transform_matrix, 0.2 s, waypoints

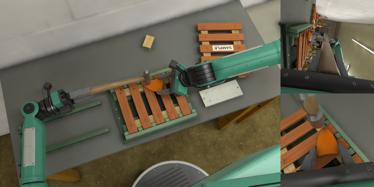R 515 -126 62, 38 53 -75, 82 -57 1, 55. L 587 147 135, -12 -99 7, 3 7 100, 32. Base. Camera 198 131 1060, 30 -16 -94, -45 -89 0
right matrix: 0.421 0.823 0.381 0.515 0.627 -0.567 0.534 -0.126 0.656 0.014 -0.755 0.062; gripper: 0.055
left matrix: 0.992 0.026 -0.123 0.587 -0.125 0.068 -0.990 0.147 -0.017 0.997 0.071 0.135; gripper: 0.032
base: 0.000 0.000 0.000

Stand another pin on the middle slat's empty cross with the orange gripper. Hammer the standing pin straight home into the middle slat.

right matrix: 0.427 0.819 0.383 0.511 0.624 -0.573 0.531 -0.131 0.654 0.012 -0.756 0.063; gripper: 0.045
left matrix: 0.992 0.031 -0.125 0.586 -0.127 0.101 -0.987 0.147 -0.018 0.994 0.104 0.137; gripper: 0.000
base: 0.000 0.000 -0.001
